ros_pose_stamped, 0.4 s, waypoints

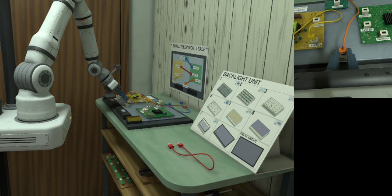R 432 323 83, 68 15 -72, 21 -98 0, 17. Base. Camera 330 -1092 426, 15 96 -24, 99 -15 2
pose: {position: {x: 0.4317, y: 0.3233, z: 0.0832}, orientation: {x: -0.922, y: -0.100, z: -0.372, w: 0.039}}
gripper: {position: 0.0168}
base: {forward: 0.0000, left: 0.0000, turn_left: 0.000}

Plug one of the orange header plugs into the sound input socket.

pose: {position: {x: 0.4311, y: 0.3239, z: 0.0700}, orientation: {x: -0.925, y: -0.096, z: -0.366, w: 0.037}}
gripper: {position: 0.0000}
